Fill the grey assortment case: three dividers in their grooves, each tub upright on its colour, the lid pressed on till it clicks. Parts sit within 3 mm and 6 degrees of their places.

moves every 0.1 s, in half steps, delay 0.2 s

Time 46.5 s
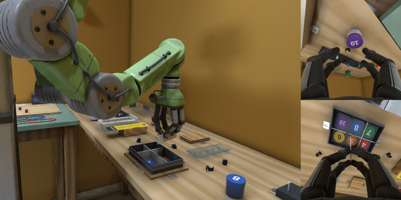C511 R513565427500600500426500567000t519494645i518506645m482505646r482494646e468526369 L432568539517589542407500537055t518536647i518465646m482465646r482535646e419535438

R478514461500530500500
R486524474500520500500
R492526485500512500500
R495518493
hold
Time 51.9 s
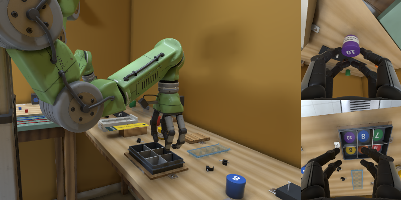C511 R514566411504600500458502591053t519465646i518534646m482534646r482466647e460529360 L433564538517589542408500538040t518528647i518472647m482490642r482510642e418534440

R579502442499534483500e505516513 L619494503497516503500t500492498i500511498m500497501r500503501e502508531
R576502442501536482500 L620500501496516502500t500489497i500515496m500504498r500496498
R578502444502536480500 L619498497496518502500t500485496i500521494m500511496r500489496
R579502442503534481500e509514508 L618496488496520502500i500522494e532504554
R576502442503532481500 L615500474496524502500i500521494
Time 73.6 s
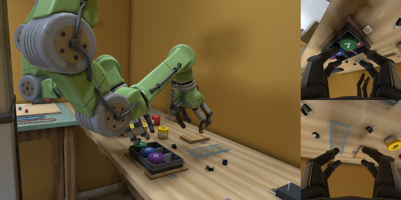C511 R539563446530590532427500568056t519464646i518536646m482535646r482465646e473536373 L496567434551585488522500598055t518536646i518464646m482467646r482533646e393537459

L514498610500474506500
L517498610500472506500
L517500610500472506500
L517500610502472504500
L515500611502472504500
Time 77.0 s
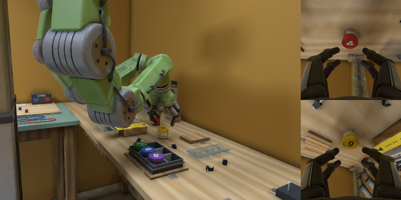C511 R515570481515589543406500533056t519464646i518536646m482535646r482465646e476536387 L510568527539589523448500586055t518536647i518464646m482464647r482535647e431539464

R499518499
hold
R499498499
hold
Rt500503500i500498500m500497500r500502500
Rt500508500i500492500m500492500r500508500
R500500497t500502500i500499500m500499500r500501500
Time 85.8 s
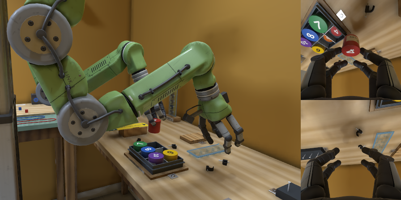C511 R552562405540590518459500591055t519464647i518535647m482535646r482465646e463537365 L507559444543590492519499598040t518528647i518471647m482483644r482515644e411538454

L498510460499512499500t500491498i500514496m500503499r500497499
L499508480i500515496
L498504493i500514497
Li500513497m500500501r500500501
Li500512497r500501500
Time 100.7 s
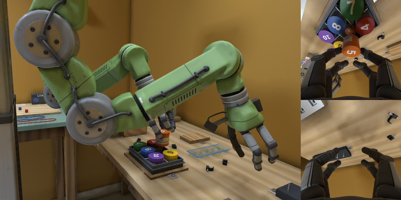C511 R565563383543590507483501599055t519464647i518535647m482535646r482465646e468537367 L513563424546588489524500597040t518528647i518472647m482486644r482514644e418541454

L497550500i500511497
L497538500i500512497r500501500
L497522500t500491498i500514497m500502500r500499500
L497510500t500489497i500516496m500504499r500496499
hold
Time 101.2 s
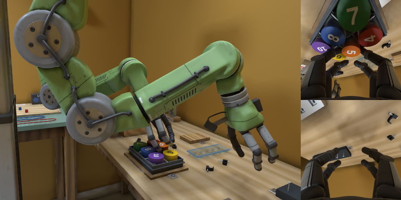C511 R565563383543590507483501599055t519464647i518535647m482535646r482465646e468537367 L513574424546588489524500597040t518529647i518472647m482484644r482516644e415542455

hold
Lt500492498i500511497m500500499r500500501
L499498499t500497499i500504499m500499500r500501500
Lt500501500i500499500r500502500
Lt500501500i500499500m500498501r500502500
Lt500502500i500498500m500497501r500503500
L499496501t500503500i500498500m500496500r500504500
L499482501t500506500i500495500m500491501r500509501
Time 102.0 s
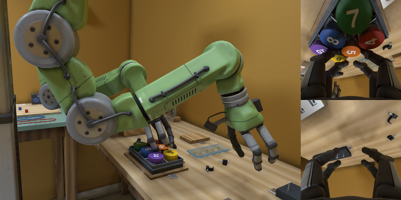C511 R565563383543590507483501599055t519464647i518535647m482535646r482465646e468537367 L513575424546588489524500597044t518530647i518470647m482486644r482515643e415542455

L497466506t500508500i500493500m500482502r500516502
L496456529501504501500t500504500i500496500m500483503r500515503
L490458559504508504500t500500499r500511502
L487470588507512507500t500498500m500494501r500506501
L487486604510514507500
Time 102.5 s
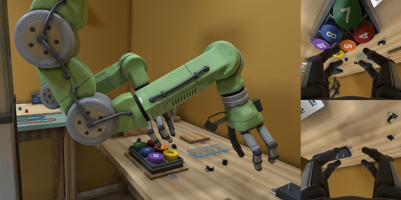C511 R565563383543590507483501599055t519464647i518535647m482535646r482465646e468537367 L512567429544589488527499596056t518537646i518464647m482468647r482532646e415541454

L484496613512514508500r500502500
L484500613510514509500m500499500
L484500613510514509500
L486502614510516509500
L485500615510516509500
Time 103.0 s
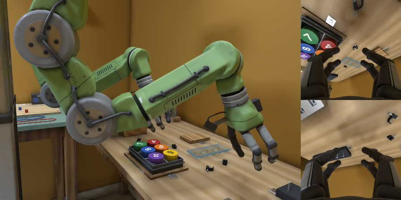C511 R565563383543590507483501599055t519464647i518535647m482535646r482465646e468537367 L509565454538592490538495592055t518535647i518464647m482465647r482535646e415540453

L485500615510516509500
L483500614510514509500
L484502613509514508500
L483502614509516508500
L485500615509516508500
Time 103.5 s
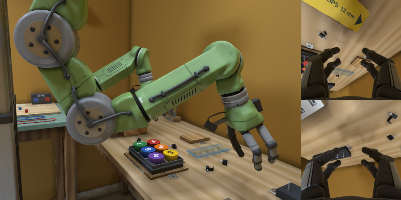C511 R565563383543590507483501599055t519464647i518535647m482535646r482465646e468537367 L505566486529595492553491585055t518535647i518464647m482465647r482535646e425537457

L486498614509516511500
L484498613509516511500
L484500613508516510500
L484500613508516510500
L484498613508516510500
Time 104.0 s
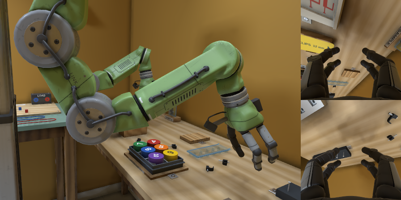C511 R565563383543590507483501599055t519464647i518535647m482535646r482465646e468537367 L501566515520598494565491575055t518535647i518464647m482465647r482535646e436531470

L484498613508516510500
L484500613508516510500
L486500611508516510500
L486500611506516508500
L486498611506516508500
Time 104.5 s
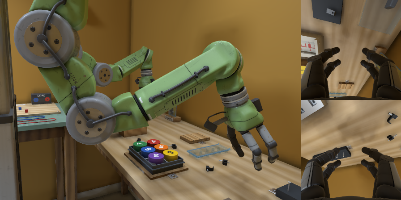C511 R565563383543590507483501599055t519464647i518535647m482535646r482465646e468537367 L498566545511599496576494564055t518535647i518464647m482465647r482535646e445522488

Re501502501 L484498613506516508500e527440578
L486500611508516510500
L488502600506514508500
L490504585506512505500
L493508561504508504500
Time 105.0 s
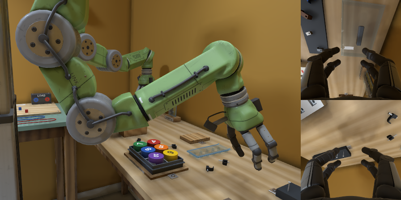C511 R565563383543590507483501599055t519464647i518535647m482535646r482465646e468538367 L494567570503600498584499554055t518535647i518464647m482465647r482535646e451511504

L496512537504506504500
L499510516
L500504503
hold
L501500496501500499500
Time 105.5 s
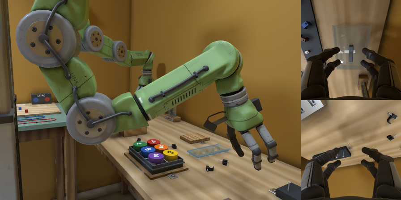C511 R565563383543590507483501599055t519464647i518535647m482535646r482465646e468538367 L493569583500600499587501549055t518535647i518464647m482465647r482535646e455500516

hold
hold
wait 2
L498496496
L500496494
hold
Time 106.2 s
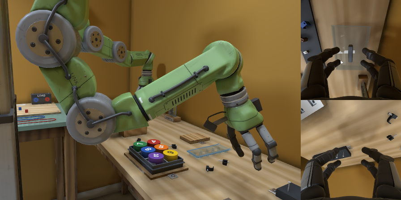C511 R565563383543590507483501599055t519464647i518535647m482535646r482465646e468538367 L493570583500600500587500549055t518535647i518464647m482465647r482535646e455501516

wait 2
L501496499t500494500i500506500m500506500r500495500
L501494499t500489500i500511500m500511500r500489500
Lt500492500i500509500m500508500r500492500
L500498497t500494499i500510498m500510498r500490499
Lt500498500i500502500m500502500r500499500
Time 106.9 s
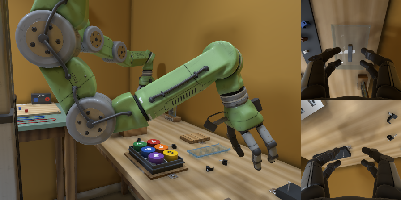C511 R565563383543590507483501599055t519464647i518535647m482535646r482465646e468538367 L494569582500600500587500549040t518528647i518471647m482472647r482529646e455501515

Lt500497499i500503499m500503499r500497499
Lt500490497i500514496m500514496r500487496
Lt500499500i500501500m500501500r500499500
L498500496t500497499i500505499m500505499r500495499
L498514493t500504502i500494502m500493502r500506502
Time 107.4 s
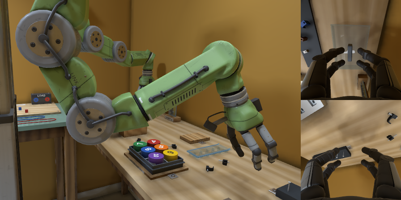C511 R565563383543590507483501599055t519464647i518535647m482535646r482465646e468538367 L494569582500600500587500549026t518521645i518479645m482479645r482521645e455501516

L499530489r500504502
L498540490
L498536493i500498501m500498501
L498520496
L499506499
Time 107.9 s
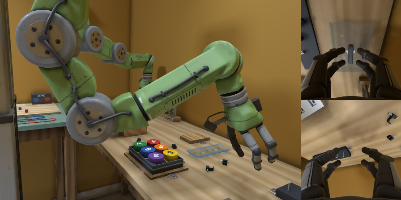C511 R565563383543590507483501599055t519464647i518535647m482535646r482465646e468538367 L494576581500600500587500549028t518523647i518478646m482477646r482523647e455503515

hold
hold
Lt500497500i500503500m500503500r500497500
L498500496t500495500i500505500m500505500r500495500
Lt500495500i500505500m500505500r500494500
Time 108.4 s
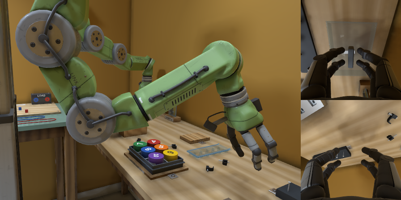C511 R565563383543590507483501599055t519464647i518535647m482535646r482465646e468538367 L494578581500600500587500549028t518522647i518477647m482477647r482523647e455503515

Lt500495500i500505500m500505500r500494500
Lt500495500i500506500m500505500r500494500
Lt500495500i500506500m500505500r500494500
Lt500495500i500506500m500505500r500494500
Lt500495500i500503500m500505500r500494500
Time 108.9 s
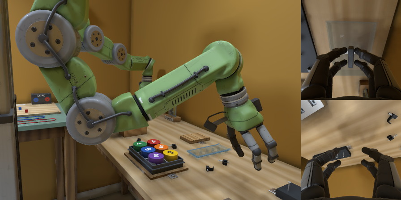C511 R565563383543590507483501599055t519464647i518535647m482535646r482465646e468538367 L494578581500600500587500549012t518514647i518485647m482485647r482516647e455503515

Lt500500499i500501499m500500499r500493499
L499498499t500493497i500510496m500510496r500490496
L497484497t500482491i500526487m500525487r500475487
L498462496t500473485i500538476m500538476r500464476
L500436482t500472483i500540474m500540474r500462474
L501422463m500539475
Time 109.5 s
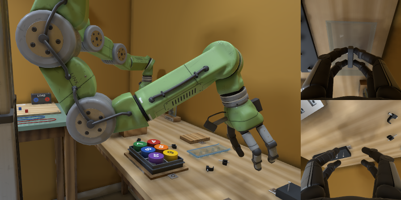C511 R565563384543590507483501599055t519464647i518535647m482535646r482465646e468538367 L494576581500600500587500549008t518511646i518487647m482487646r482511647e455503514

L504436430t500473484
L507458403499498501500
L508482383499498501500
L508492381
L507498379
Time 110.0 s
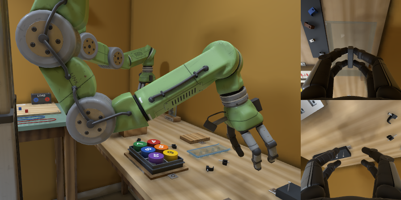C511 R565563383543590507483501599055t519464647i518535647m482535646r482465646e468538367 L495562566500600501587499549007t518511646i518487646m482488646r482511646e451511500

L508500381
L508500381
L508500381
L508500381
L508500381
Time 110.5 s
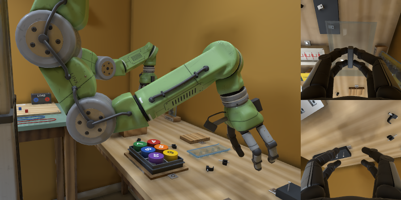C511 R565563383543590507483501599055t519464647i518535647m482535646r482465646e468538367 L497562539500600501587499549007t518511646i518487646m482488646r482511646e446518483

L508500381
L508500381499498501500
L508502381
L508502381
L508500381
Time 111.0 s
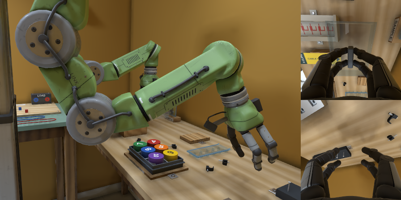C511 R565563383543590507483501599055t519464647i518535647m482535646r482465646e468538367 L499562506500600501586499550007t518511646i518487646m482488646r482511646e437523464

L507500382
L507500382
L508500381
L508502381
L507502379
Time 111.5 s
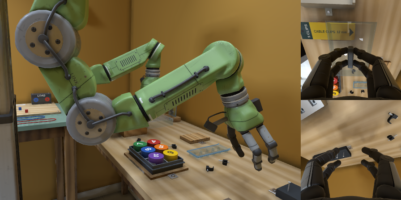C511 R565563383543590507483501599055t519464647i518535647m482535646r482465646e468538367 L501562476500600501586500550007t518511646i518487646m482488646r482511646e431525456

L505500381
L507500382
L507500382497498500500
L507500382
L506502392
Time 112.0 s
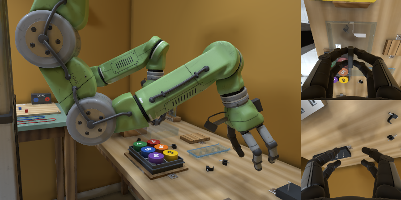C511 R565563383543590507483501599055t519464647i518535647m482535646r482465646e468538367 L503562449500600501586500550007t518511646i518487646m482488646r482511646e431526453

L505504405
L504508430
L502510453
L499508477
hold
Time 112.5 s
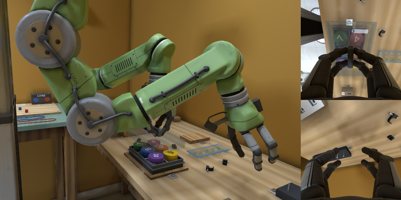C511 R565563383543590507483501599055t519464647i518535647m482535646r482465646e468538367 L504563424499600501586500551007t518511646i518487646m482488646r482511646e437528447

L497498500
hold
hold
hold
hold
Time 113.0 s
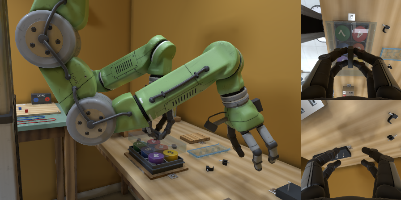C511 R565563383543590507483501599055t519464647i518535647m482535646r482465646e468538367 L504564421499600500586500551007t518511646i518487646m482488646r482511646e438529446

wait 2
L497510503
L496524504500502500500e492510503
L496528504e490510505
L496526502e490506505
L497522500
L497520500
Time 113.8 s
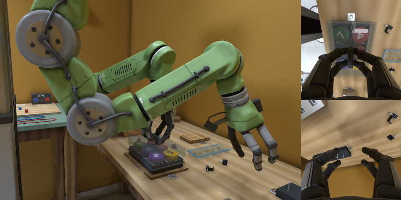C511 R565563383543590507483501599055t519464647i518535647m482535646r482465646e468538367 L504569422499600500587501550007t518511646i518487646m482488646r482511646e436531447

L499520501
L497520500
L497528500
L497534500
L499534501
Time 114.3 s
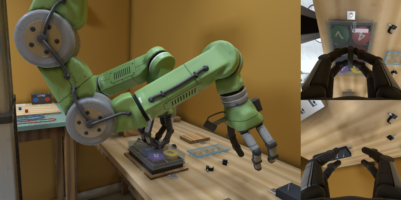C511 R564562383543590507483501599055t519464647i518535647m482535646r482465646e468537367 L504572421500600500586500550007t518511646i518487646m482487646r482511646e436532447

hold
L499522501
L497510503
L499498501
L499488501
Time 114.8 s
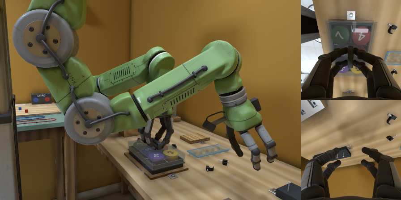C511 R565563383543590507483501599055t519464647i518535647m482535646r482465646e468538367 L504572421500600500587500550007t518510646i518488646m482488646r482511646e436532447

Re500500500 L497486500e497484500
L497486500
hold
hold
hold
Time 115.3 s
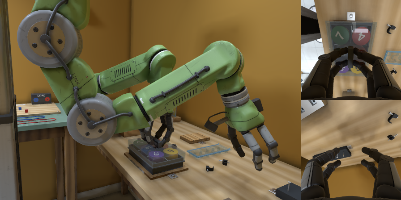C511 R565563383543590507483501599055t519464647i518535647m482535646r482465646e469538367 L504570422499600500587501550007t518510646i518487646m482488646r482511646e436530447

L497504500
L497510500
hold
hold
hold
hold
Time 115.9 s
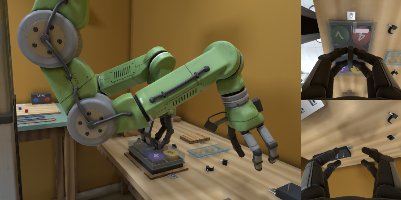C511 R565563383543590507483501599055t519464647i518535647m482535646r482465646e469538367 L504572422499600500587501550007t518510646i518487646m482488646r482511646e435531447

Lt500479489i500531483m500531483r500470483
Lt500493497i500512496m500511496r500489496
Lt500501500i500500501m500500501r500501500
L499494501t500501500i500499500m500499500
L499480501t500501499i500499499m500499499r500501499
L497464506501500499500t500501499i500499499m500499499r500501499
Re500502500 L494456530502500491500t500505500i500496499m500496499r500506500e479474511
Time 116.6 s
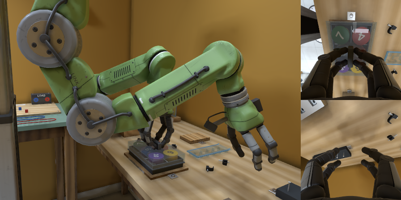C511 R565563383543590507483501599055t519464647i518535647m482535646r482465646e469538367 L504571422499600500586501550012t518513646i518485647m482485647r482513647e435531447

L489460563502500486500t500512500i500489499m500489499r500512500
L486468593502500480500t500516501i500484500m500484500r500517501
L486472608503500476500t500517501i500484501m500484501r500517501
L485476615506500476500i500489500r500512500
L486478614507500474500
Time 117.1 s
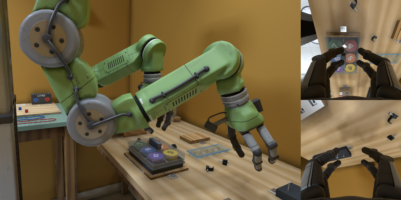C511 R565563383543590507483501599055t519464647i518535647m482535646r482465646e469538367 L503561439513599501586488550043t518530646i518470647m482470646r482529647e425528452

L487484604506500476500i500498500
L488488591506500478500
L491500567505500486500
L494508543504500490500
L497508521
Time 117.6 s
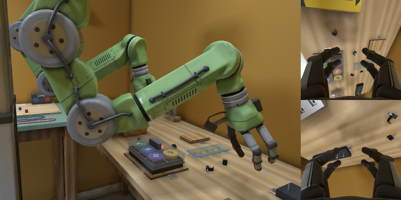C511 R565563383543590507483501599055t519464647i518535647m482535646r482465646e469538367 L501557464532595505582470549054t518535647i518465647m482465647r482535646e412531452

hold
hold
hold
hold
hold
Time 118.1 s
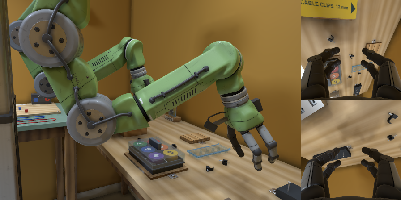C511 R565563383543590507483501599055t519464647i518535647m482535646r482465646e469538367 L501558466534594506581468549054t518535647i518465647m482465647r482535646e411532452

L497502500
hold
hold
hold
hold
hold
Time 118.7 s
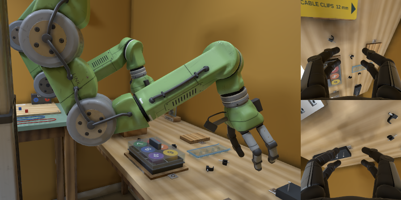C511 R565563383543590507483501599055t519464647i518535647m482535646r482465646e469538367 L501559466534594506581468549054t518535647i518465647m482465647r482535646e410532452

hold
hold
hold
hold
hold
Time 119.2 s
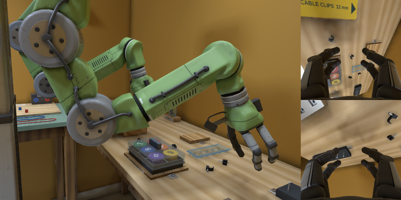C511 R565563383543590507483501599055t519464647i518535647m482535646r482465646e469538367 L501559466534594506581468549054t518535647i518465647m482465647r482535646e410532452

done
